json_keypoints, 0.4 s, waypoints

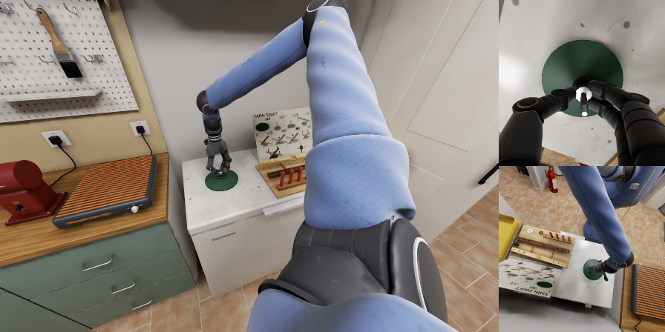R 689 -494 67, -2 -2 -100, -2 -100 2, 16, tips 0 -20 176, 15 19 178, -15 18 178. Base. Head -49 35. Camera 114 -74 589, 54 -61 -58, -75 -66 0
{"arm": {"points": [691.2, -491.9, 186.6, 689.6, -475.6, 66.3, 688.8, -511.9, 66.9], "thumb": [0.0, -20.3, 176.5], "index": [15.2, 18.8, 177.5], "middle": [-15.2, 18.3, 177.6]}, "base": [0.0, 0.0, 0.000], "head": [-0.848, 0.612]}

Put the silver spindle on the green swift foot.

{"arm": {"points": [690.4, -491.0, 180.6, 689.5, -482.7, 60.3, 688.9, -504.8, 60.8], "thumb": [0.0, -1.1, 168.6], "index": [15.2, 0.4, 169.9], "middle": [-15.2, 2.8, 171.7]}, "base": [-0.1, 0.0, 0.000]}
